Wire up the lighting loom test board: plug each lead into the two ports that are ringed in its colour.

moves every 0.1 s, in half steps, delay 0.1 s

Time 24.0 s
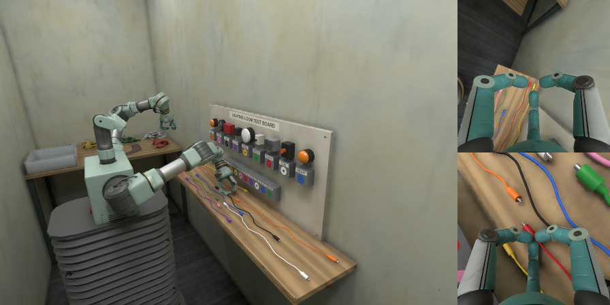C519 R502664549539581456446558561006t500489630i511504631m491505632e468594509 L403595651501581559501441581021t500519633i516491633m484491633e335566621

R500452496t500502500i495499498m505498497
R497448496i494498497m506497496
R496464498t500503499i494497496m507497496
Rt500503498i493497495m508496495
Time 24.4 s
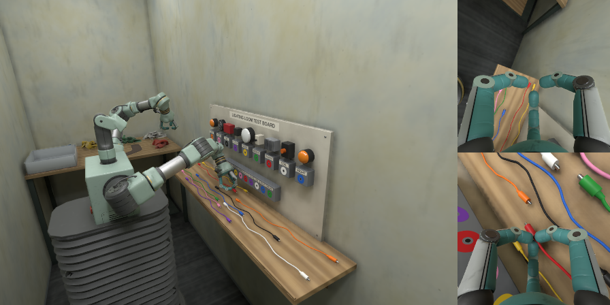C519 R503657549539581456446559561005t500490630i510505631m491504632e467588508 L403595651501581559501441581021t500519633i516491633m484491633e335566621

Rt500504498i492496495m509496494
R499498497t500504498i491496494
Ri490497494m510496493
Rt500504498i489496493
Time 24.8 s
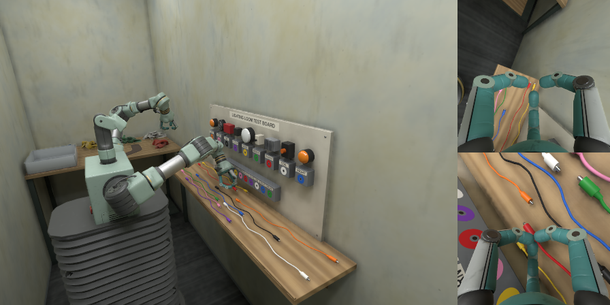C519 R503656549539581456446559561002t500492629i510504631m492503632e467588508 L403595652501581558501441581021t500519633i516491633m484491633e335566621

R497494494500496500500m511496492
R494492490498492499500
R490490485499484497500t500504498
R487486482497476496500
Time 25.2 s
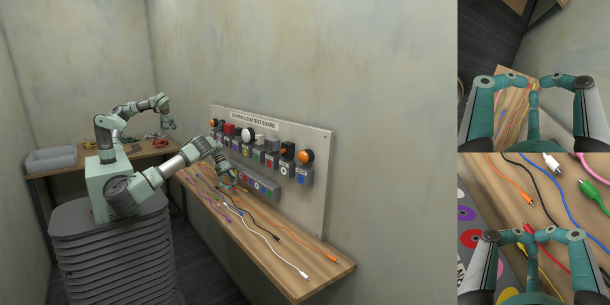C519 R502656549541580457444559558002t500492629i510504632m492503632e468586507 L403595651501581559501441581021t500519633i516491633m484491633e335566621

R483482477497466496500
R483478472497460496500
R483476472497456496500
R488474473497456496500m512495492
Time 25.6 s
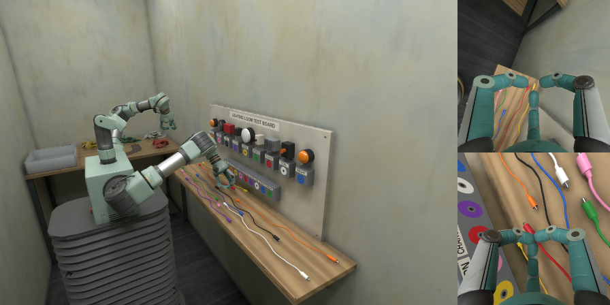C519 R500652545552579467434562543002t500492630i510504632m492503632e470579498 L403595651501581559501441581021t500519633i516491633m484491633e335566621

R492472473496456495500
R497470473497458496500
R500468475498458495500
R500468475498458495500t500505498
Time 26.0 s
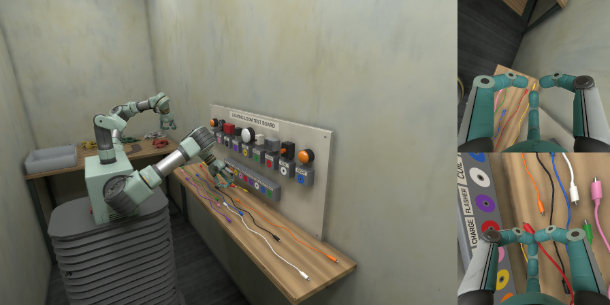C519 R499648541561577481427564523002t500492630i510503632m492503632e472572489 L403595651501581558501441581021t500519633i516491633m484491633e335566621

R503468474498458495500i488496492
R503468474498458495500
R501470473498458495500i488495492
R500470475500456496500t500505497
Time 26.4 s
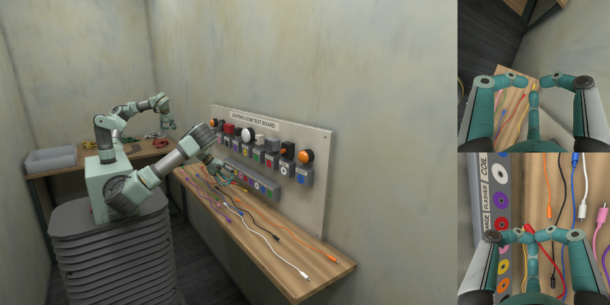C519 R500642537567574497426567503002t500493630i510504633m492503633e474567477 L403595651501581559501441581021t500519633i516491633m484491633e335566621

R500472475500456496500m513494491
R501474478501456494500
R505480482501456494500
R512488491501456494500
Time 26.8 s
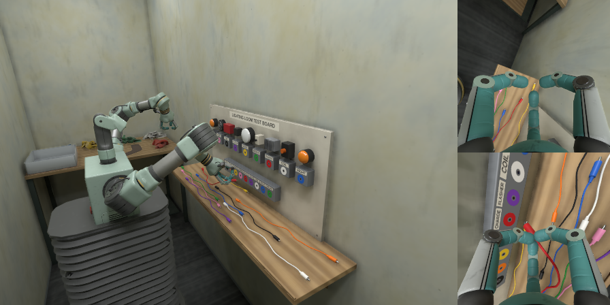C519 R500638534568572516430570483002t500493631i510504633m492503633e477565464 L403595651501581559501441581021t500519633i516491633m484491633e335566621

R522496501503458495500
R530504508503458495500
R533508511503464495500
R533508511502468496500
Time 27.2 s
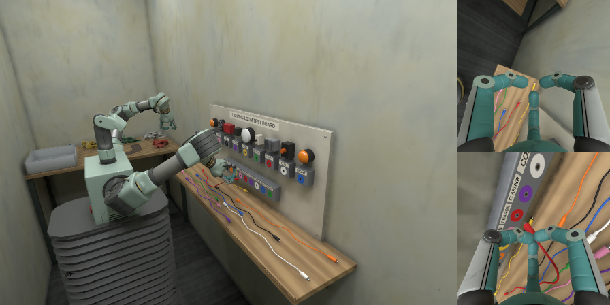C519 R504638536564570532438572468002t500493631i510504633m492503633e480568455 L403595651501581559501441581021t500519633i516491633m484491633e335566621

R522506510502478496500
R515502506501486498500
R508500502
R504498500
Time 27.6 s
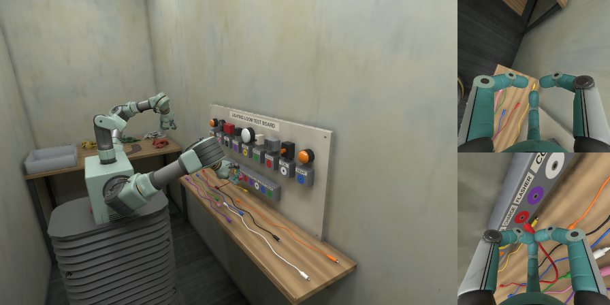C519 R508640538561568541444573461002t500493631i510504633m492503633e483574449 L403595651501581559501441581021t500519633i516491633m484491633e335566621

R500498500500498500500
hold
R499498497
hold
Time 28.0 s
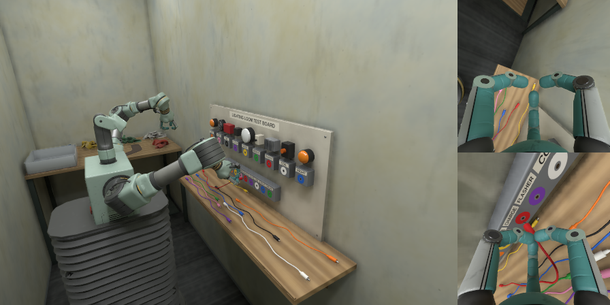C519 R508640538560568541444573460002t500493631i510504633m492503633e483574449 L403595651501581559501441581021t500519633i516491633m484491633e335566621

hold
R506500501502504501500
R512502507502506501500
R513504509
R509508509
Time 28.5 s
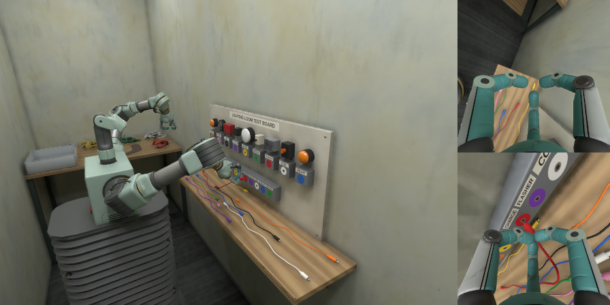C519 R510640540561568540443573462002t500493631i510504633m492503633e483575450 L403595651501581559501441581021t500519633i516491633m484491633e335566621

R504510509
R502508508e501504519
R503504506
R505500503
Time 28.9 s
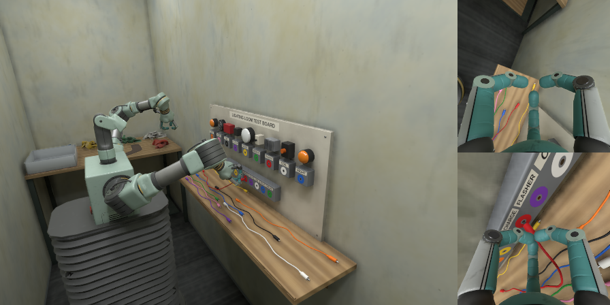C519 R511642541561568540443573462001t500493630i510504633m492503633e483575453 L403595651501581559501441581021t500519633i516491633m484491633e335566621

R509496500i487495491
R512494500
R512494500501500498500t500505497
hold
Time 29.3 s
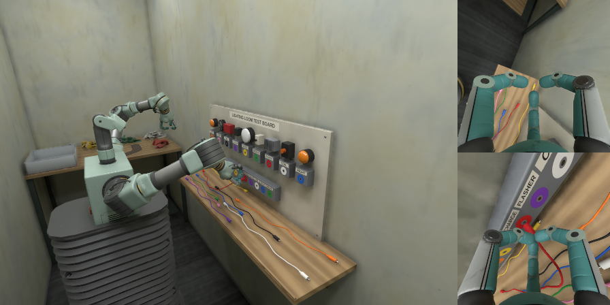C519 R511642541561569540443573462001t500493630i510504633m492504633e483575453 L403595651501581559501441581021t500519633i516491633m484491633e335566621

R506496501
hold
hold
R510496503
R514496508
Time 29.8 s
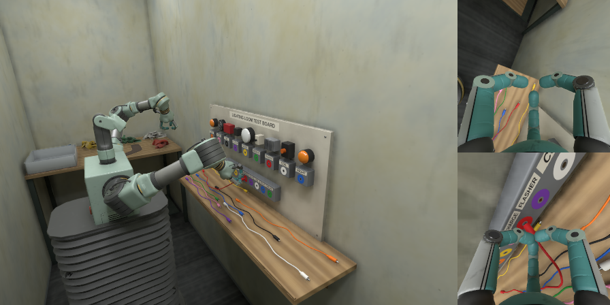C519 R512642541561568540443573462001t500494630i510505633m492504633e484575453 L403595651501581559501441581021t500519633i516491633m484491633e335566621

R521496512
R526494515m513493490
R527496513
hold
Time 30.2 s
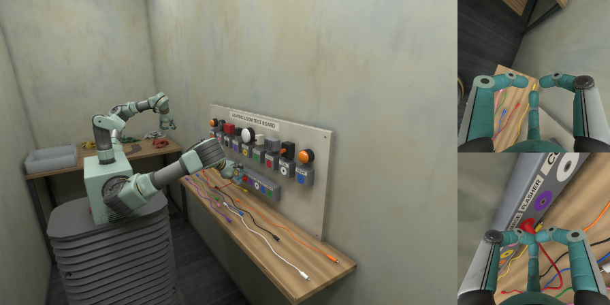C519 R513641542561569540443573462002t500495630i510506632m491505633e484576454 L403595651501581559501441581021t500519633i516491633m484491633e335566621

R508500502
R497502496
R496502495
hold
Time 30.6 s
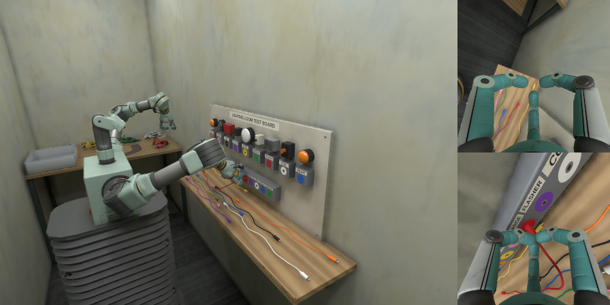C519 R513642542561568540443573462001t500494630i509506632m491504633e484576453 L403595651501581559501441581021t500519633i516491633m484491633e335566621

R497498496500500500500
hold
hold
Ri488494491
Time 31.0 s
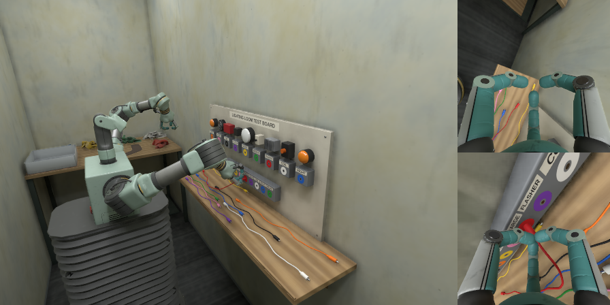C519 R513642542562568540443573463001t500494630i509505633m492504634e484576453 L403595651501581559501441581021t500519633i516491633m484491633e335566621

R498498499t500501499i492496494m508497493
Rt500493501i501501498m499502497
Rt500488503i506505500m493506499
Rt500488503i507506500m491507500
Rt500491502i507505501
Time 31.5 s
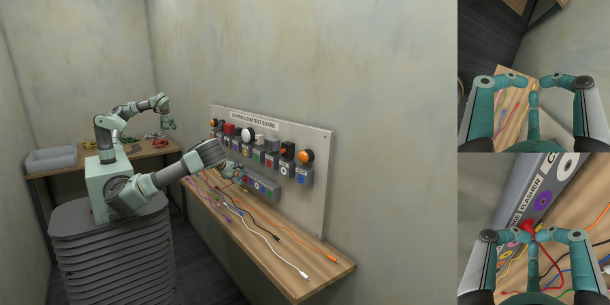C519 R513642542561568540443573462015t500484633i513508632m487508632e484576453 L403595651501581559501441581021t500519633i516491633m484491633e335566621

Rt500497500i504502500m496502500
Ri501500500
hold
R497498496
R496496495
R490492492
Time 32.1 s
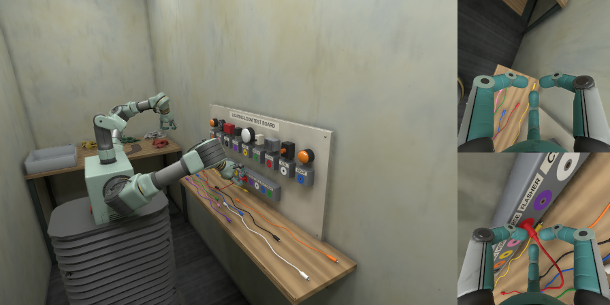C519 R513642542561568540443573462022t500481633i516509632m483510632e484576453 L403595651501581559501441581021t500519633i516491633m484491633e335566621

R485486490
R475478484
R468470480500502500500
R462468481499508502500
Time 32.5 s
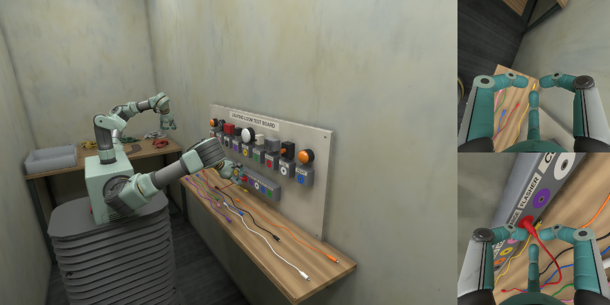C519 R510640540561568540443573462022t500481633i516509632m483510632e483573451 L403595651501581559501441581021t500519633i516491633m484491633e335566621

R459472487499514502500e480464519
R462486499498522504500e479468546
R465500510497530505500e481476567
R471516520498536508500e484490587
